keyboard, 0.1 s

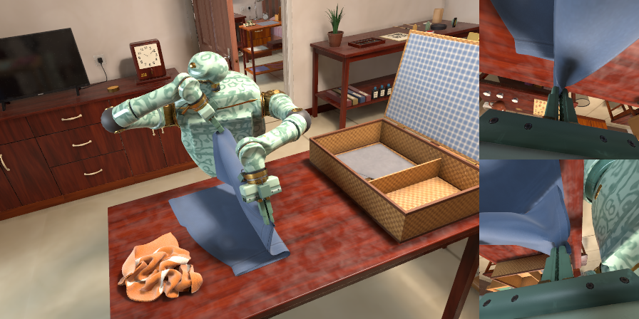R -130 532 1133, 43 89 17, -36 0 93, 3. L 16 671 763, 17 90 -39, 93 -1 37, 4. Base. Camera 1596, -5 51 86, 99 10 0

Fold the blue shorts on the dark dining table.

R> d7 r3 w3 x1 L> d5 r3 w2 x2
